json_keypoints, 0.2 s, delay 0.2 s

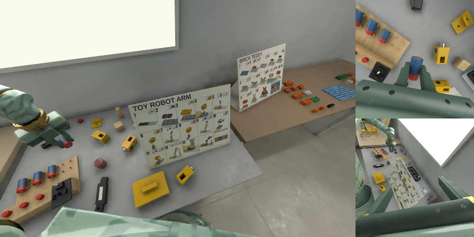R 480 -233 557, 22 82 -53, 91 3 42, 110. L 344 471 145, -1 1 -100, 87 -49 -2, 25. Base. Head 7 51. Camera 177 9 564, 62 7 -78, 11 -99 0
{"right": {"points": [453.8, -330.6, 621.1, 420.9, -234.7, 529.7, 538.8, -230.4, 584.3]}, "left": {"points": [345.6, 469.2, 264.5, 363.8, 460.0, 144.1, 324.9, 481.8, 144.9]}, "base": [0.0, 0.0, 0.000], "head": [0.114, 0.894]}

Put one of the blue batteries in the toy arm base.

{"right": {"points": [453.6, -330.6, 621.3, 420.7, -234.7, 529.9, 538.6, -230.4, 584.5]}, "left": {"points": [410.1, 410.8, 272.3, 418.5, 410.3, 152.2, 399.0, 414.7, 152.5]}, "head": [0.114, 0.892]}
